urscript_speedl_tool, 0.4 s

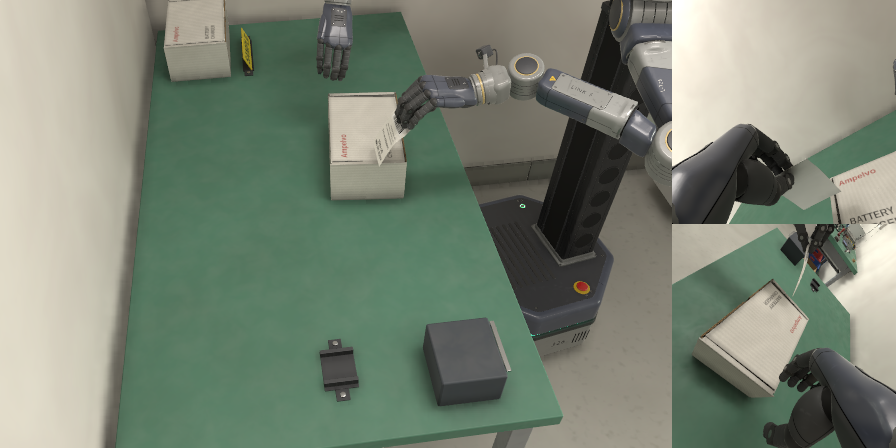R -6 849 1316, -15 98 13, 3 14 -99, 55, tips 15 12 124, 21 82 126, 4 82 126, -12 82 122, -27 84 109. L 126 792 1045, -66 75 -4, 73 66 17, 0, tips 15 -44 123, 21 -55 125, 4 -56 125, -12 -53 121, -27 -53 109. Base. Camera 1019, -1 72 69, 100 1 0

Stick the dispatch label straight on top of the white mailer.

speedl(in_tool([0.000, -0.001, 0.000, 0.00, 0.00, 0.00]), a=5) # right
rq_move(108) # right
set_thumb([0.000, 0.000, 0.000]) # right
set_index([0.000, 0.000, 0.000]) # right
set_middle([0.000, 0.000, 0.000]) # right
set_ring([0.000, 0.000, 0.000]) # right
set_little([0.000, 0.000, 0.000]) # right
speedl(in_tool([0.226, -0.023, 0.038, 0.00, 0.03, -0.02]), a=5) # left
rq_move(255) # left
set_thumb([0.000, 0.000, 0.000]) # left
set_index([0.000, 0.000, 0.000]) # left
set_middle([0.000, 0.000, 0.000]) # left
set_ring([0.000, 0.000, 0.000]) # left
set_little([0.000, 0.000, 0.000]) # left
set_base([0.000, 0.000, 0.000])
